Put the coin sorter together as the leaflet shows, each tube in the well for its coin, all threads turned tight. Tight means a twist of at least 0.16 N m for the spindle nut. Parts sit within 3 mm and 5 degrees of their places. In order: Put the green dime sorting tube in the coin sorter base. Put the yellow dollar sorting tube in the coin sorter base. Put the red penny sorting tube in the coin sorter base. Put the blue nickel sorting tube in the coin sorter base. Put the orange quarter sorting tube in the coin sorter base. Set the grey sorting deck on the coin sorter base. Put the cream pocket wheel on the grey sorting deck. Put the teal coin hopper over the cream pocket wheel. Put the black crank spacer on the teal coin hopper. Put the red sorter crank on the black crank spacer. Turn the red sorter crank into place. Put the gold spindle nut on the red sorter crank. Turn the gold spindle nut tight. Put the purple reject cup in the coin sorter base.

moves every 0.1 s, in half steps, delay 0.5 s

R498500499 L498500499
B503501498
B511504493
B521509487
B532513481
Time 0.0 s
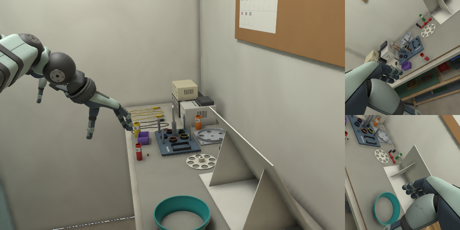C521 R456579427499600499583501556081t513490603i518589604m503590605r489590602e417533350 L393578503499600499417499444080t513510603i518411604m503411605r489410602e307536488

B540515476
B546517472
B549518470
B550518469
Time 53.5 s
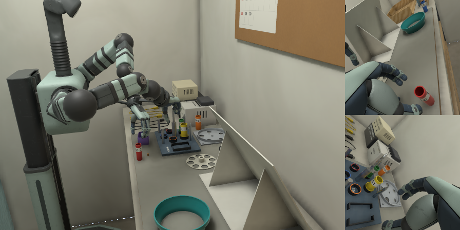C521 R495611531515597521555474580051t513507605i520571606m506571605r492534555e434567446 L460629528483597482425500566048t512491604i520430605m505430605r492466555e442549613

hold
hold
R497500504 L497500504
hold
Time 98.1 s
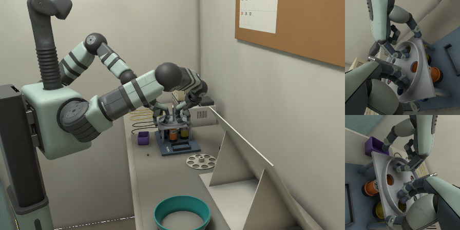C521 R507629561506599509433498574039t512513604i519567604m506563605r491534554e494558480 L482629563495599510424503435039t512489604i521439605m506437606r491466554e419541566

R498496499 L497498500
R498476499500506500500 L496476502
R497454498503512502500 L490452510i501500500
R495452494506522505500i500501500 L472444532497502498500i501502500
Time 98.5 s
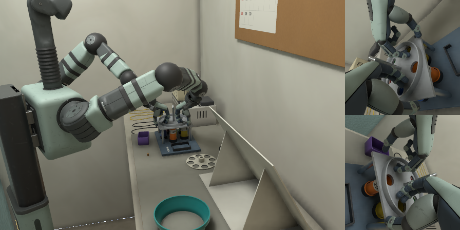C521 R507629561506599509433497574036t513515604i520564605m506563605r491534555e494558480 L482629563495599510424503435036t512485605i519436605m506437605r491466555e419541566

R497466490508532506500 L454450553494504498500
R498476493508536506500 L446456567492504497500i500502500
R498482493507536508500 L444458570494504498500
R497482490509536509500 L444458570494504498500
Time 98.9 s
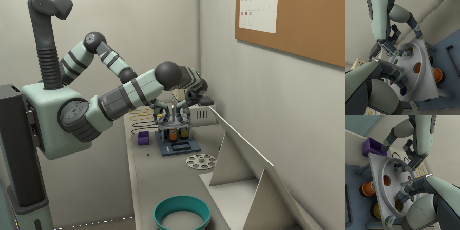C521 R507624561505599509436496577035t513515604i520562605m506563605r491534555e494556477 L481624564495599510424503435036t512485605i519434605m506437605r491466555e417538567

R498482489510536507500 L443458568495504496500
R497482490510534507500 L444462566495504496500e409502567
R496482492510534507500 L450470562494504498500e418510561
R499484492508536506500e499508464 L467502542
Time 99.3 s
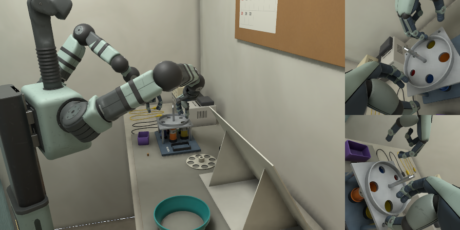C521 R507618560504599514458489590035t513515604i520563605m506563605r491534555e494555467 L471614577497600505422501437035t512485605i520437605m506437605r491466555e401530581

R497484490508536506500 L485528517498502499500
R499484487509536509500 L496526502
R500482490510532507500 L498510499
R496490495505520504500
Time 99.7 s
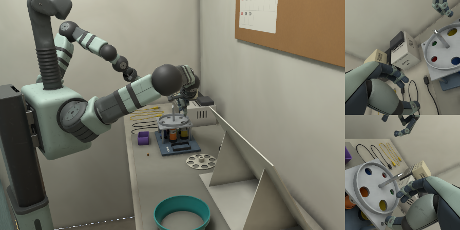C521 R506614558503598520484481597035t513515604i520563605m506563605r491534555e494556458 L459606591500600501420500440035t512485605i520437605m506437605r491466555e381530595

hold
hold
hold
R498500499
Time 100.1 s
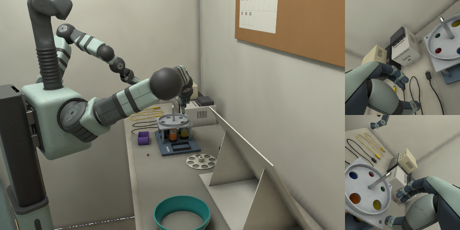C521 R507610556504597526513474596035t513515604i520563605m506563605r491534555e493557452 L458610594500600500419500441035t512485605i520437605m506437605r491466555e380532598

hold
hold
hold
R496500499
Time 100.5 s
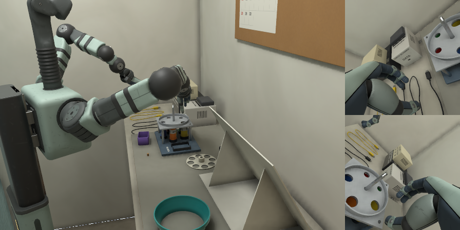C521 R507610556504597525514474596035t513515604i520563605m506563605r491534555e493556452 L458610594500600500420500441035t512485605i520437605m506437605r491466555e380532598

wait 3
B502504495
B506515482
R499500502 B512530464
B517542451
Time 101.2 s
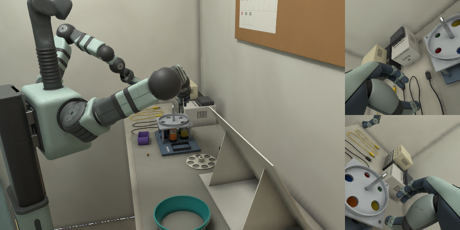C521 R506610556504597525514474596035t513515604i520563605m506563605r491534555e493556452 L458610594500600500420500441035t512485605i520437605m506437605r491466555e380532598

B520547444
B520545446
B516536456
B509523472
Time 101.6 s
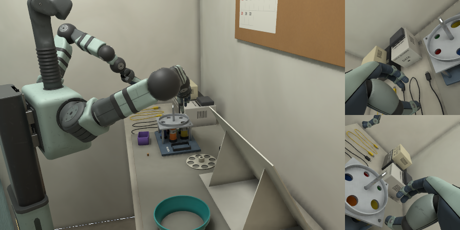C521 R508610554505597526519474595035t513515604i520563605m506563605r491534555e488556452 L461610595500600501416500445035t512485605i520437605m506437605r491466555e384532605

B503510487
B502511486
B504525471
B506540454
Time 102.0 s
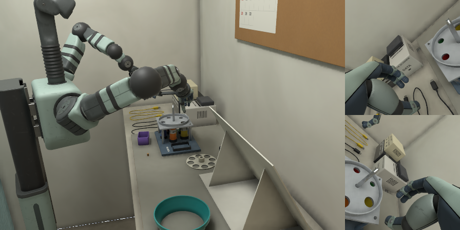C521 R510610556509597524532475591035t513515604i520563605m506563605r491534555e475556457 L470610603500600500410500457035t512485605i520437605m506437605r491466555e396532623

B508549446
B509550445
B507544452
B505531465
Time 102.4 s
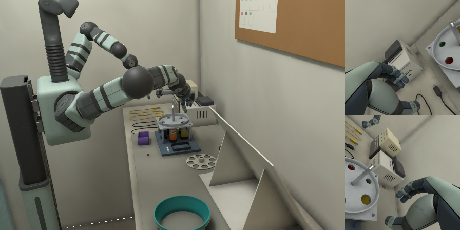C521 R511610553510597524538474589035t513515604i520563605m506563605r491534555e469556458 L473610602500600501407500463035t512485605i520437605m506437605r491466555e401532629

B502514483
hold
hold
hold
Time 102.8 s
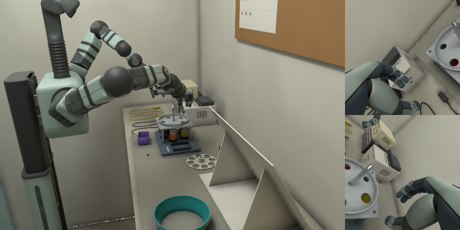C521 R509610554514597521551475582035t513515604i520563605m506563605r491534555e453556464 L479610609500600500402500478035t512485605i520437605m506437605r491466555e412532645

hold
hold
hold
hold
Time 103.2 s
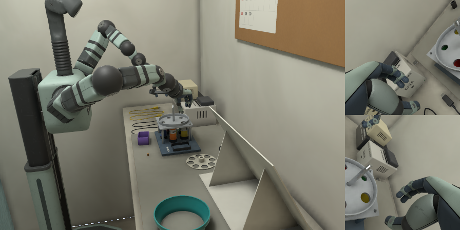C521 R508610553515597521555474580035t513515604i520563605m506563605r491534555e450556466 L482610609500600500402500483035t512485605i520437605m506437605r491466555e414532647

R508518475503508509500t500499500i500501500m500501500 L494496521i500499500m500499500
R518538452505518517500t500496500i500505500m500505500 L490494547t500504500i500496500m500495500
R522548441506522521500t500494500i500507500m500507500 L487492565t500505500i500495500
R523550439506522521500 L486492571
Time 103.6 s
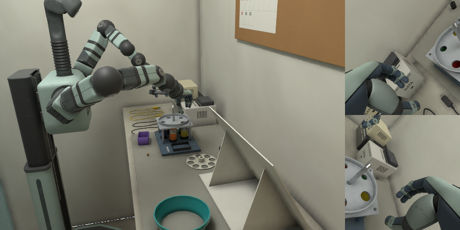C521 R508610553515597521555474580035t513515604i520563605m506563605r491534555e450556465 L482610608500600500402500482035t512485605i520437605m506437605r491466555e414532647

R523550435506522521500 L489502555
R525550435506524521500t500498500 L492512535
R525550435506524521500 L495512515502498500500
R525550435506524521500
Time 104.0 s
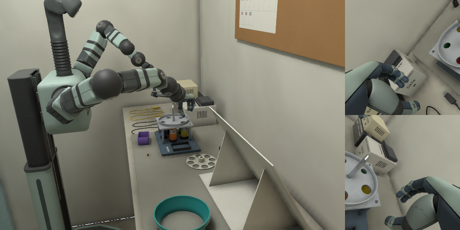C521 R511616546508597522563477574040t513513604i520566605m506566605r491534555e449560462 L481609615500600500402500483039t512487605i520435605m506434605r491466555e409534654

R525550435506522521500
R523550439504522521500
R516550452503518517500
R511544469502512511500
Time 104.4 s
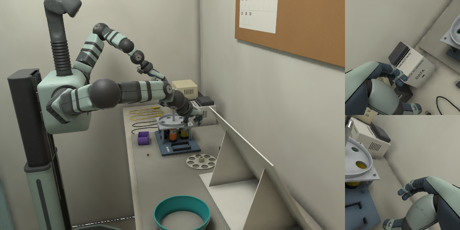C521 R516626533497596527578486560049t512509604i520570605m506570605r491534555e448566458 L479610625500600500402500482045t512489605i520432605m506432605r491466555e405536660

R505528485501506504500
hold
R496500499500500500500
hold
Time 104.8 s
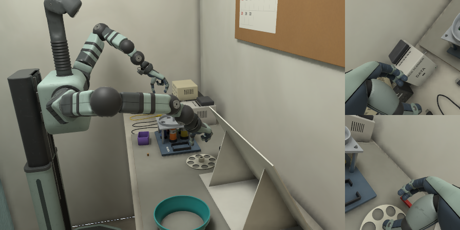C521 R521637519486594532589497546049t512509604i520570605m506570605r491534555e449571458 L479610625500600500402500482045t512489605i520432605m506432605r491466555e405536660

R498502502t500502500i500498500m500498500
R500512502t500506500i500495500m500495500
R500522500t500509500i500492500m500491500
R500526500t500511500i500490500m500490500
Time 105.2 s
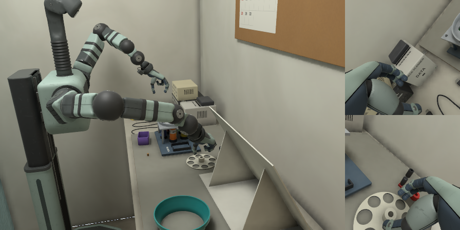C521 R523642516484593534590500543049t512509604i520570605m506570605r491534555e450572458 L479610625500600500402500482045t512489605i520432605m506432605r491466555e405536660

R498526500t500511500i500489500m500489500e506518501
R498526500t500510500i500489500m500489500
R498524500t500509500i500494500m500494500
R500514502t500497500i500494500
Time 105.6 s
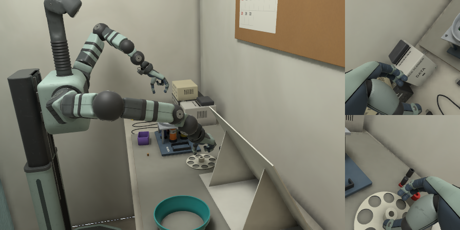C521 R523644517484593534590500543042t513512604i520567605m506567605r491534555e451573458 L479610625500600500402500482045t512489605i520432605m506432605r491466555e405536660

R498508502t501504499i500497499m499498499
Rt501510497i499496498m499496498r500500498
Rt501516495i499495497m499494497
Rm500495498r500500497
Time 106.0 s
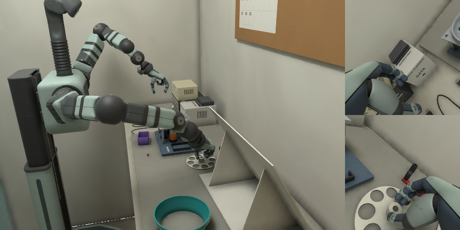C521 R523650516484593534590500543018t512523605i520554606m506554606r491534555e452576458 L479610625500600500402500482045t512489605i520432605m506432605r491466555e405536660

Ri499493498m500494498
Rr500500498
R498496500r500500498
R498472500
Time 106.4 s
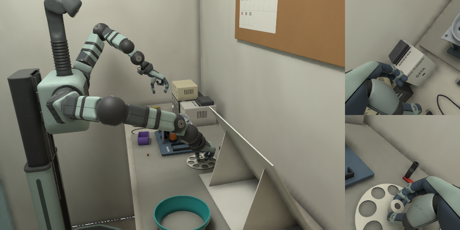C521 R523651517484593534590500543017t512523604i520553605m505552605r491534554e452577458 L479610625500600500402500482045t512490605i520432605m506432605r491466555e405536660

R498446500t502511497m500495498r500500498
R498430502r500501498
R498426502r500501498
R495424507r500501498
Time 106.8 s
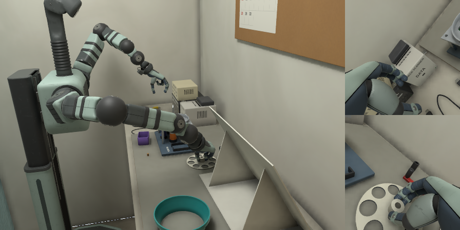C521 R523650516484593534590500543016t512524604i520553605m505553605r491534551e452577458 L479610625500600500402500482045t512489605i520432605m506432605r491466555e405536660

R491424517
R482426533
R473430548r500501499
R467442563e500476512
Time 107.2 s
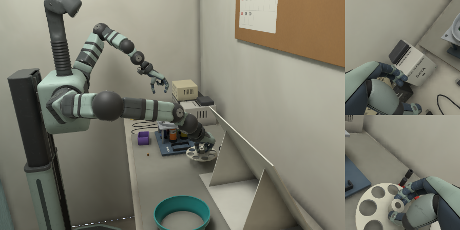C521 R523637516484593534590500543016t513524604i520553605m505553605r491535549e449571457 L479610625500600500402500482045t512489605i520432605m506432605r491466555e405536660

R462450579
R459456584t501512497
R459458584500502500500
R459460584
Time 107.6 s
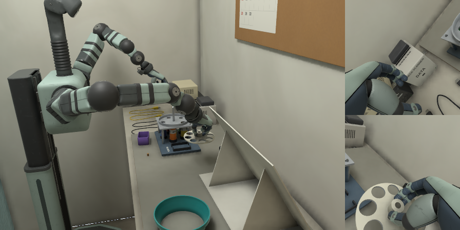C521 R519620525484593534590500543016t513524604i520553605m505553605r491536547e447563458 L479610625500600500402500482045t512489605i520432605m506432605r491466555e405536660

R457460584
R457458586502500500500t501513496
R457460586
R459460584e511466555
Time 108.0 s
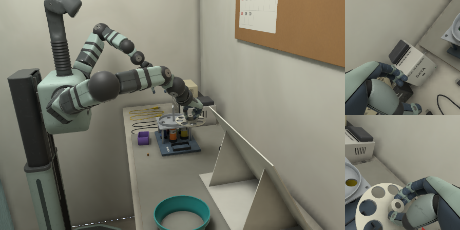C521 R511611540484593534591500542016t513524604i520553605m505553605r491536547e448557463 L479610625500600500402500482045t512490605i520432605m506432605r491466555e405536660

R460464580m500494498e509470556
R467488563500502500500e510480546
R476514543
R488530520
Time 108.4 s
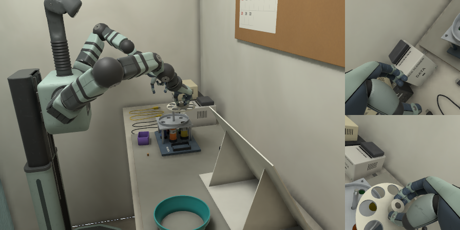C521 R502603559484593534591500542016t512524604i520553605m505553605r491536547e450548474 L479610625500600500402500482045t512490605i520432605m506432605r491466555e405536660

R497536506
R498524500
hold
R498500498t502514496i498492498
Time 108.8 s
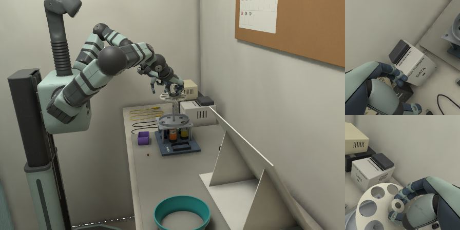C521 R496600573485593534591500541016t512524604i520553605m506553605r491536547e453544483 L479610626500600500402500482045t512490605i520432605m506432605r491466555e405536660

hold
hold
hold
hold
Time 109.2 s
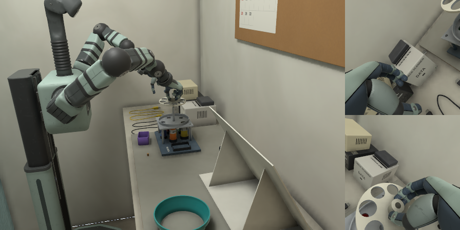C521 R495605574485593534591500541016t512524604i520553605m506553605r491536547e454546484 L479610625500600500402500482045t512490605i520432605m506432605r491466555e405536660

R498500498
hold
hold
hold
R496506497499502496500
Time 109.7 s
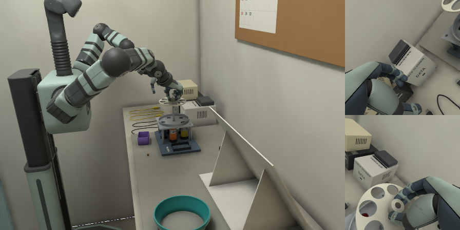C521 R496605574485593534591500541016t512524604i519553605m506553605r491536547e454546484 L479610625500600500402500482045t512490605i520432605m506432605r491466555e405536660

R496514497497504491500
R496522497497504493500
R498528498
R498530500
R498530500
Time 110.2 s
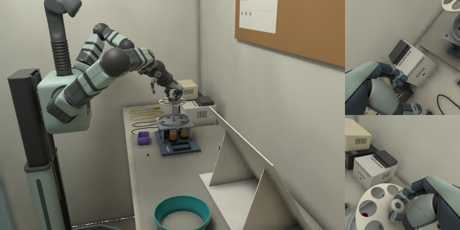C521 R496606573487593534592498540016t512524604i519553605m506553605r491536547e454546484 L479610625500600500402500482045t512490605i520432605m506432605r491466555e405536660

R496518499
hold
R498500500
hold
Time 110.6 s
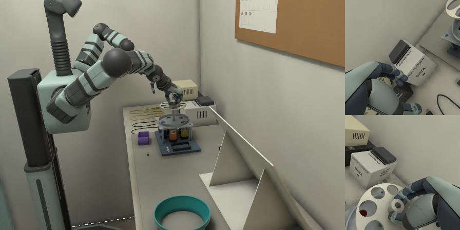C521 R496611573489594533592497539016t512524604i519553605m506553605r491536547e455547485 L479610625500600500402500482045t512490605i520432605m506432605r491466555e405536660

R498502500
R498516500502500500500
R498532500504500503500
R498542500
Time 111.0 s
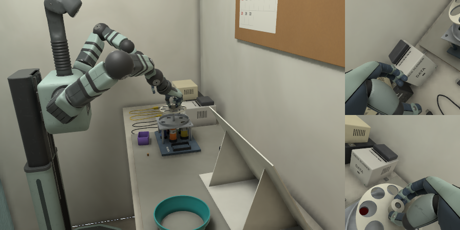C521 R496613573489594533592497539016t512524604i519553605m506553605r491536547e456548485 L479610625500600500402500482045t512490605i520432605m506432605r491466555e405536660

R498546500
R496550499
R496548499
R498528500e512522502
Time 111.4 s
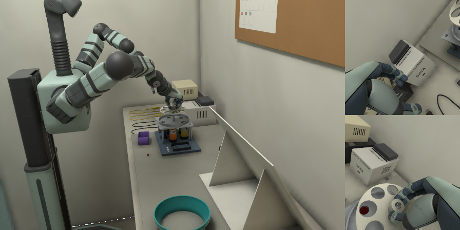C521 R496617573488593534592497539016t512524604i519553605m506553605r491536547e457550484 L479610625500600500402500482045t512490605i520432605m506432605r491466555e405536660

hold
R498502500500502500500
hold
hold
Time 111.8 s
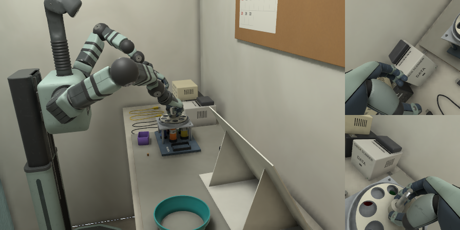C521 R495628573488593535592498539016t512524604i519553605m506553605r491536547e461555485 L479610625500600500402500482045t512490605i520432605m506432605r491466555e405536660

R498502500t502510497i499494498m500495498
Rt501503499i500498499m500498499
R498500500t500499500i500501500m500501500
hold
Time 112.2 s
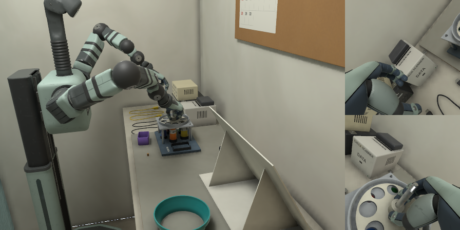C521 R496628573488593535592498538016t512524604i519553605m506553605r491536547e461556485 L479610625500600500402500482045t512490605i520432605m506432605r491466555e405536660

Ri500501500m500501500
Rt500499500i500501500m500501500
Rt500497500i500503500m500503500
Rt500493500i500507500m500509500r500499502
Rm500510500r500498505
Rt501497500m500505500r500498506
hold
Rr500500504
hold
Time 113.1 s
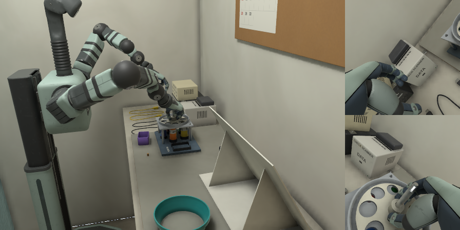C521 R495628573488593535592498538029t512518604i520560606m506560605r491535548e461556485 L479610625500600500402500482045t512490605i520432605m506432605r491466555e405536660

hold
R498498500
hold
R498494498
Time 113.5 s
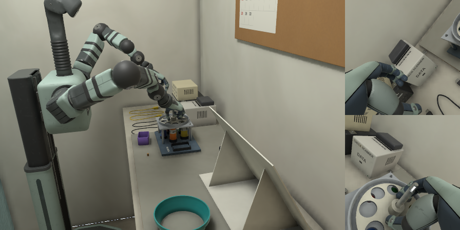C521 R496628573488593535592498538034t513516604i520562605m506563605r491534554e461556485 L479610625500600500402500482045t512490605i520432605m506432605r491466555e405536660

R499478492
R502462486
R503464482
R504474476498504498500
R512490451495512495500
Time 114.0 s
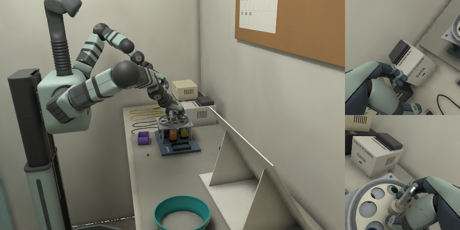C521 R496628573488593535592498538034t513516604i520562605m506563605r491534555e461556485 L479610625500600500402500482045t512490605i520432605m506432605r491466555e405536660

R521504423493520493500
R526508405492522490500
R528510399490524490500e474512449
R526510399489524492500e474516451
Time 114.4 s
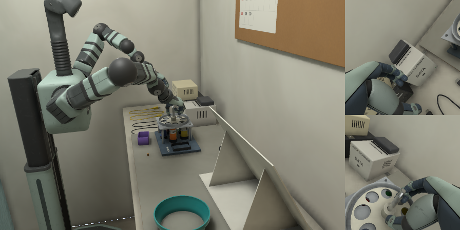C521 R497620569489593535593497537034t513516604i520562605m506563605r491534555e458552481 L479610625500600500402500482045t512490605i520432605m506432605r491466555e405536660

R527510401489524492500
R527508401490526490500
R527510401490526490500
R528510399490524490500
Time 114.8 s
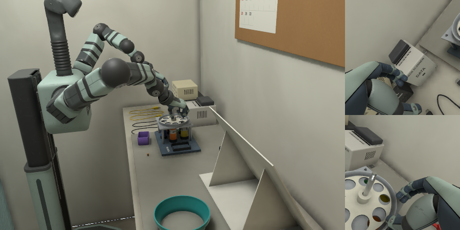C521 R502621553499595530597493524034t513516604i520562605m506563605r491534555e452553471 L479610625500600500402500482045t512490605i520432605m506432605r491466555e405536660

R528510399492524490500
R523510401490526490500
R517510401490526490500e477528466
R507510398490526490500
